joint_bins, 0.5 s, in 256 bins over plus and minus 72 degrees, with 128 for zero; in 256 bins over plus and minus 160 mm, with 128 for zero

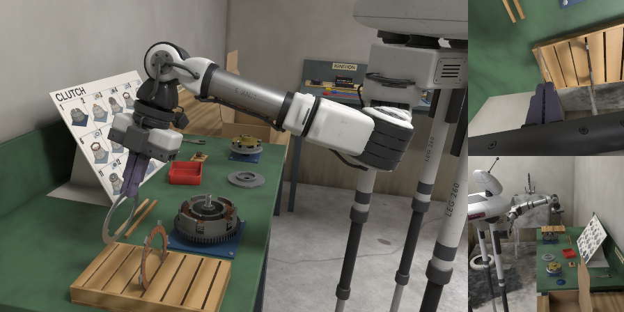R joints -49 96 76 83 98 90 95, 874 85 127, 32 3 -95, -74 63 -23, 1. Torso joints 600. Base. Camera 954 712 424, -38 -86 -35, -92 38 6

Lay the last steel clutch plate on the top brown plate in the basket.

95 99 112 167 114 106 142 0 128 128 128 128
